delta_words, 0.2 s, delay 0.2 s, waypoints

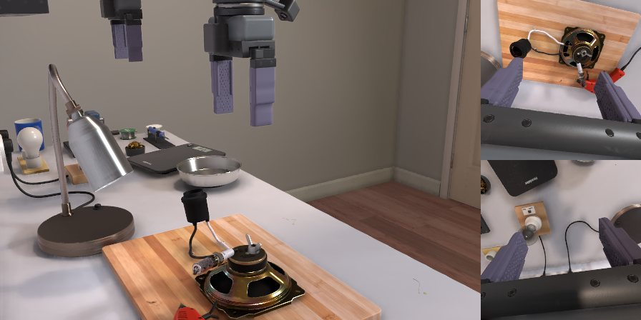R -246 74 1071, 0 100 0, 49 0 -87, 94. L -2 123 648, -1 100 -1, 49 0 -87, 94. Camera 367, -1 29 96, 100 3 0

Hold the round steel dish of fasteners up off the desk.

R right 39 down 41 away 23 close 37 L right 20 down 37 near 20 tipnear 5 cw 1 tipleft 8 close 36
